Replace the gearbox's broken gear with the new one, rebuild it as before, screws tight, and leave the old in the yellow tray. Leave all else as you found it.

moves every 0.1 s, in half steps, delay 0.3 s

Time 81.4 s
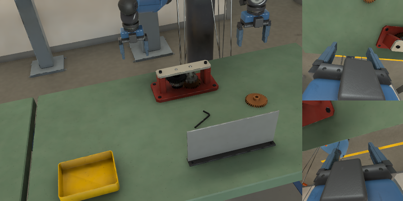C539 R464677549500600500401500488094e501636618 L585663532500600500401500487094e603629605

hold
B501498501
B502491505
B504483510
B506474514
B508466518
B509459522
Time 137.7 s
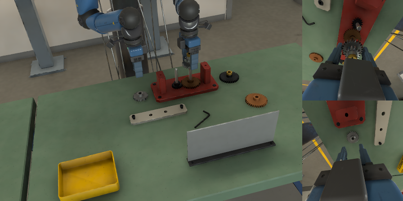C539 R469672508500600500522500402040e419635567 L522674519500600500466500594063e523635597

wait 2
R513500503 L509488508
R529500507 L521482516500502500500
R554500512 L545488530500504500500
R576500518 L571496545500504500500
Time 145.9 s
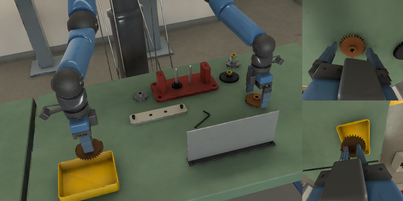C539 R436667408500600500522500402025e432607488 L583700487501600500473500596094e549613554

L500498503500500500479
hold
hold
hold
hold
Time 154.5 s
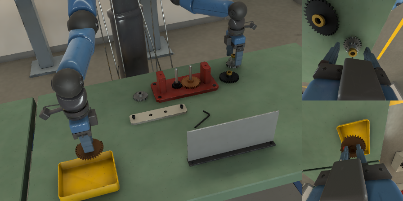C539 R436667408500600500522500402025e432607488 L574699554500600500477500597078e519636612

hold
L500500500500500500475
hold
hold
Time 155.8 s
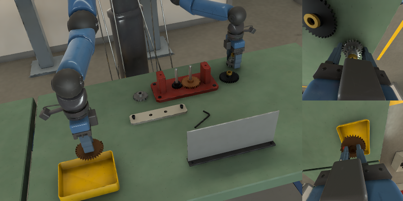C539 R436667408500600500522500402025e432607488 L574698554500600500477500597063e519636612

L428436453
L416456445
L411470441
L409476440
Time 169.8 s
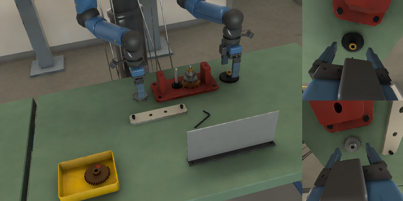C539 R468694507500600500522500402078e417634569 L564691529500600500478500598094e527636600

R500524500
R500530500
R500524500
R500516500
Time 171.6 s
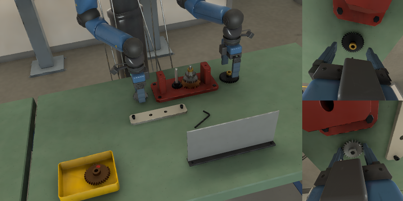C539 R468699507500600500522500402063e417634569 L564691529500600500478500598094e527636600

R539410510500504500500
R560424513501506502500
R579446518501506502500
R595472521500508500500
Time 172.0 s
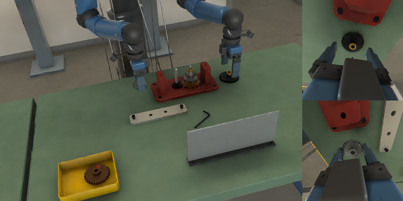C539 R472682508500600499521499402063e419635566 L564691529500600500478500598094e527636600

R600492521502510499500
R596502522502508499500
R587506521500508500500
R564506515
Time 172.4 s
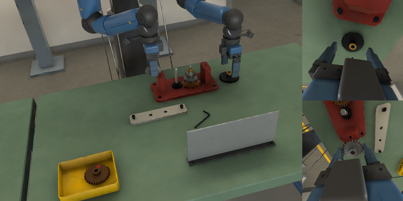C539 R489672512499600499515499401063e428636555 L564691529500600500478500598094e527636600

R540504508500504497500
R519502505
hold
R500498500
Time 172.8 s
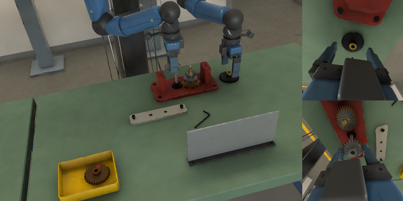C539 R506674516499600500510500401063e438636550 L565692529500600500478500598094e527636600

hold
hold
R498502501 L501510502
R497506500 L500522503499498498500
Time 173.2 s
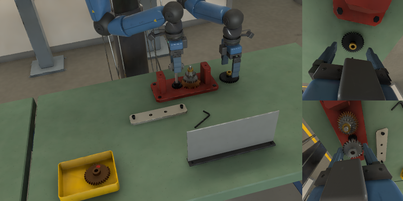C539 R507674516500600500509500400063e438636550 L564691529500600500478500598094e527636600

R497510500 L498534501
R497516500 L500540500
R498528501 L500532500
R500538500 L500520500
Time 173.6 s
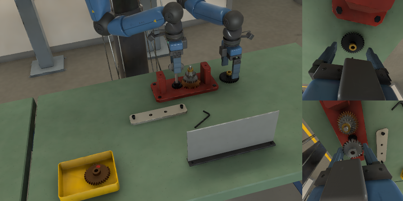C539 R507675516500600500509500400063e437636551 L565695529501600500477501597094e527636600

R499548498 L500510500
R499550498 L500502500500500500479
R498538501
R498526501
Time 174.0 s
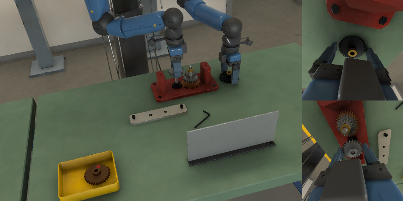C539 R507682516500600500509500400063e436636551 L565701529501600500477501597094e527636600

R500518500
R500514500
R500508500
hold
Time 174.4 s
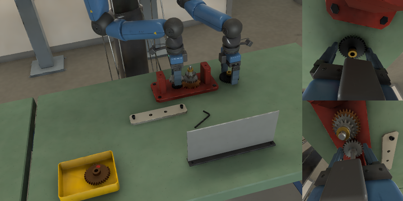C539 R507690516500600500509500400063e435636552 L565701529501600500477500597084e527636600

hold
hold
hold
hold
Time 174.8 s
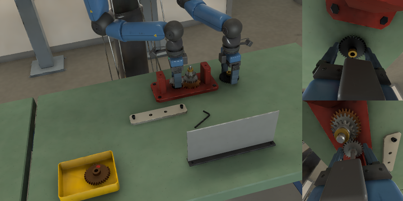C539 R507692516500600500509500400063e435636552 L565701529501600500477500597084e527636600

hold
hold
hold
L500500500
L502500499
hold
hold
R500500500500498500512 L500500500
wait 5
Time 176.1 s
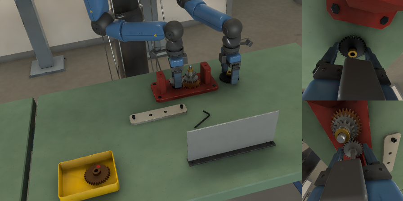C539 R507692516500600500510500401073e435636552 L565701529501600500477500597084e527636600

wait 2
L500494500
L500480500
R498490501 L497456500
R498476501 L493432498
R497452497 L483412496
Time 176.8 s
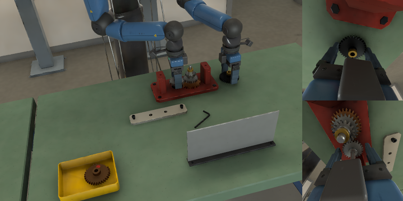C539 R507692516500600500510500401075e435636552 L565700529501600500477500597084e527636600

R495424491 L471406493
R488418479501498502491 L453414490500498500500
R480434462 L436428485
R470462442500496500500 L421450482501498502500
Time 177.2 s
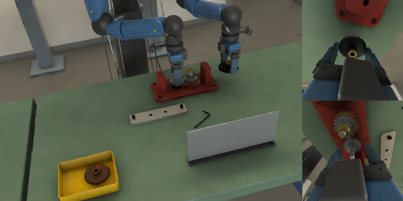C539 R506682515500600500510500401075e436636551 L561683528501600500477501597084e527636600

R461490424500494500500 L410470478
R453508412498492501500 L403484476500498500500
R450514407498492501500 L401490477498496501500
R452522410498492501500 L401494477
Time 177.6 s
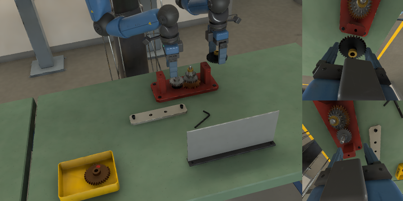C539 R500673503500600501514501401066e438636548 L545672524501600500476500597084e525636599

R457532416498492501500 L401496477501498502500
R467548434497494500500 L404500478501498502500
R477572457499496498500 L410504478498498501500
R487574475 L429510483498498501500
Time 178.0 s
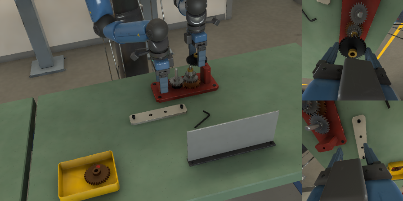C539 R490678483500600501520501402066e439635543 L523671520501600500473500596084e523635596

R494554489 L456512490
R499530498 L476510496
R500512503498500501500 L492504499
hold
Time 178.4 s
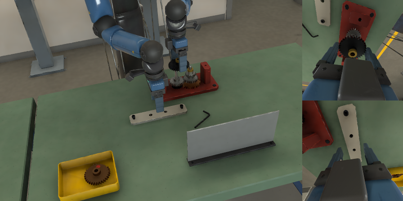C539 R486692476500600501522501402066e439635541 L508673516500600500472500596084e520635593

R501500502
hold
R500504500 L500500500
R497512500 L500504500
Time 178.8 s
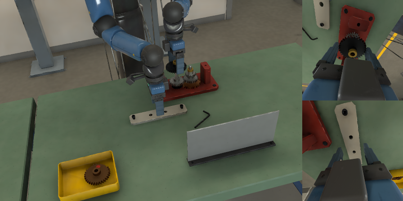C539 R486693477500600500522500402066e439635541 L507674516500600500472500596084e520635592

R496522501 L498510501
R497530503 L498514501500498500500
R498530501 L500522500
R500522500 L500532500
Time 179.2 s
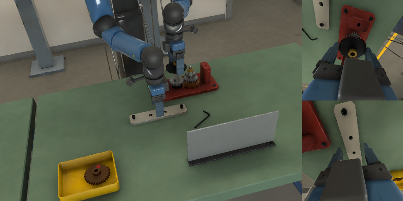C539 R486696476500600500522500402066e439635541 L507676516500600500472500596084e520635593

R500512500 L500534500
L500528500
R500500500500500500475 L500520500
L500514500
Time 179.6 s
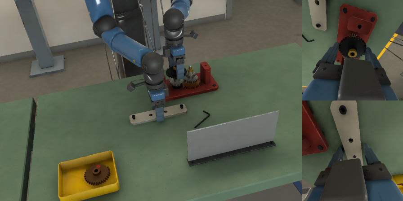C539 R486701477500600500522500402066e439635541 L507682516500600500471500596084e520635594

L500510500
hold
hold
hold
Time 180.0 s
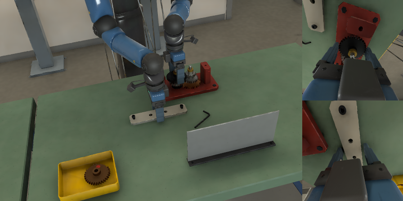C539 R486701477500600500522500402066e439635541 L507686516500600500471500596084e520635594

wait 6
L500502500500500500510
hold
hold
hold
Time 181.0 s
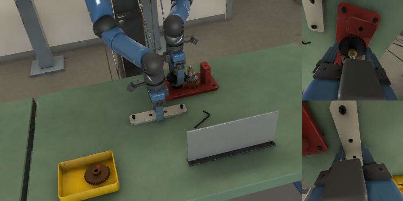C539 R486701477500600500522500402052e439635541 L507686516500600500471500596084e520635594

hold
hold
hold
hold
hold
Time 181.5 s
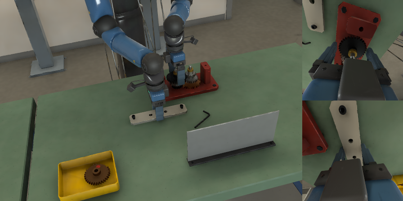C539 R486701477500600500522500402052e439635541 L507687516500600500471500596094e520635594

hold
L500492500
L500480500
L504462502500496500500
L511446501500488500500
L525444505500474500460
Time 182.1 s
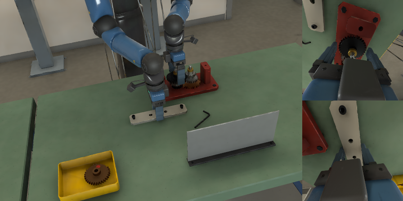C539 R486701477500600500522500402052e439635541 L507685516500600500471500596094e520635594

L542454510500454500460
R500494500 L553472514500438500460
R500480500 L557486513502430499500
R501454502 L557494513502426499460
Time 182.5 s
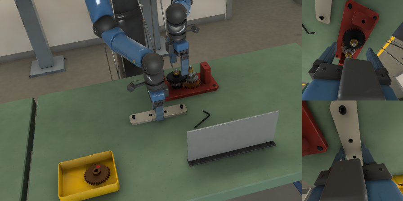C539 R486701477500600500522500402052e439635541 L513674517500600499452501588094e521635594

R504424502 L557496516500424500460
R511404514 L555496517500424500470
R521402529 L554496515500422500500
R531422547 L553496514500422500500
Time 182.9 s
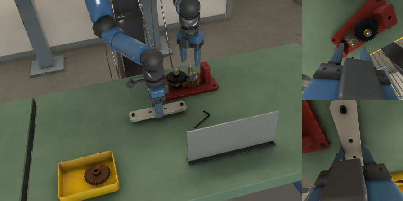C539 R486693477500600500521500402052e439635542 L525672520500600500413500549054e523636597

R544448563 L553498514499422498500
R552466573 L554498512499424498500
R556472581 L555496514500424500500
R557476585 L555496514500424500500
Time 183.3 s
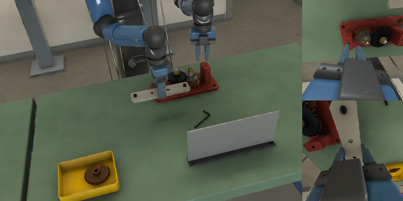C539 R492677486500600500521500402052e439635544 L537671523500600500400500491024e524636598

R557476585 L557496516502424499500
R556480581 L555498514502430499500
R554484575 L551500512500438500500
R542494561 L540504511500454500500
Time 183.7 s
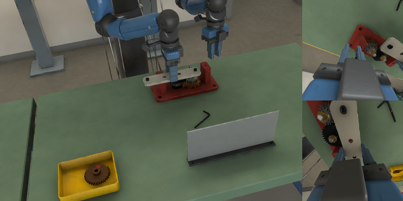C539 R505673504499600500521500402052e441635547 L550670526500600500422500437024e526636598

R525504539 L526508507499472498500
R510508518 L513506503499486498500
R502502506
L498500501
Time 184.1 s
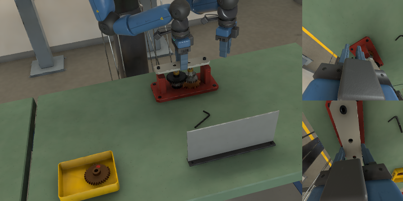C539 R514673517499600500521500402052e443635548 L559671528500600500449500414024e527636598

L498500501502500499500
hold
L500498500500500500500
hold
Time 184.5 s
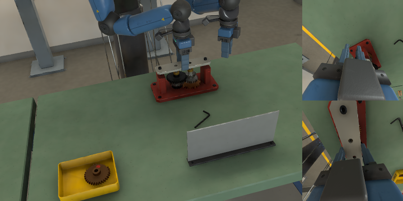C539 R514674517500600500521500402052e443635548 L560672528500600500451500413024e528636598

L498500501
R498496501
R498502501
R498506501
R500508500499498498500
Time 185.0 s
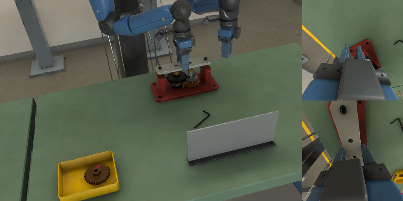C539 R514674517500600500522500402052e443635548 L560672528500600500451500413024e528636597

R501508502
R498510501500500500500
R498508501
hold
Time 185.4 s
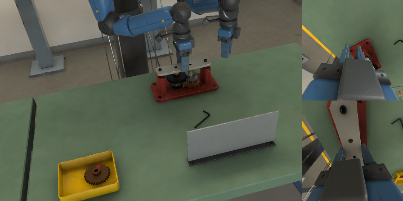C539 R514676517500600500522500403052e442635549 L560672528500600500451500413024e528636597

hold
R500494500
hold
hold
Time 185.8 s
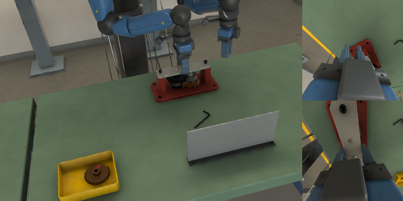C539 R514678517500600500522500402052e442635549 L560672528500600500451500413024e528636597

hold
R498500501500500500511
hold
hold
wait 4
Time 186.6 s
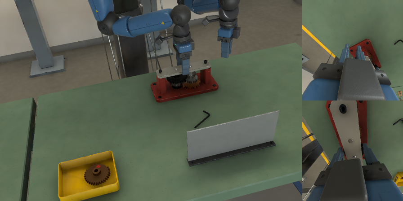C539 R514678518500600500522500402063e442635549 L560672528500600500451500413024e528635597

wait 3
R500494500
R500482500
R494470499500502500460 L497498500
R472464494500506500460 L489498499500504500500
R446468488500512500460 L473496496500510500500
R421480482500520500500 L453492490500516500500
